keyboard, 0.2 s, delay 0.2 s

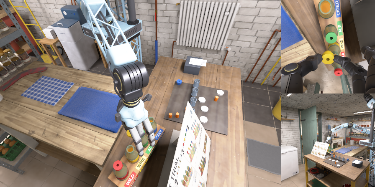R -85 572 312, -12 99 -8, 66 1 -75, 27, tips 0 -27 175, 30 94 176, 0 23 177, -30 94 176. Base. Camera 776, -6 74 67, 100 8 0

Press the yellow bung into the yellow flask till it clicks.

> a2 f5 s11 e2 x15
